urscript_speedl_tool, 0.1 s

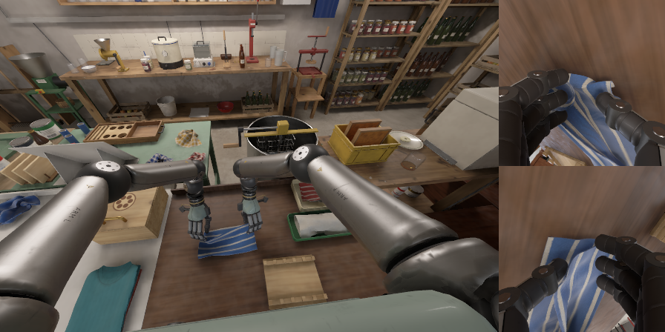R 3 744 321, 2 86 -52, 54 -44 -71, 27, tips 0 -23 145, 23 22 147, 0 21 147, -23 22 147. L -202 740 288, 10 85 -52, 35 46 82, 27, tips 0 23 145, 23 -21 147, 0 -22 147, -23 -22 147. Base. Camera 777, 0 73 69, 100 0 0

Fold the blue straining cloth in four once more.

speedl(in_tool([0.018, -0.026, -0.027, 0.09, 0.07, 0.02]), a=5) # right
rq_move(199) # right
set_thumb([0.000, 0.000, 0.000]) # right
set_index([0.000, 0.000, 0.000]) # right
set_middle([0.000, 0.000, 0.000]) # right
set_ring([0.000, 0.000, 0.000]) # right
speedl(in_tool([0.014, 0.027, -0.029, -0.10, 0.08, 0.00]), a=5) # left
rq_move(198) # left
set_thumb([0.000, 0.000, 0.000]) # left
set_index([0.000, 0.000, 0.000]) # left
set_middle([0.000, 0.000, 0.000]) # left
set_ring([0.000, 0.000, 0.000]) # left
set_base([0.000, 0.000, 0.00])
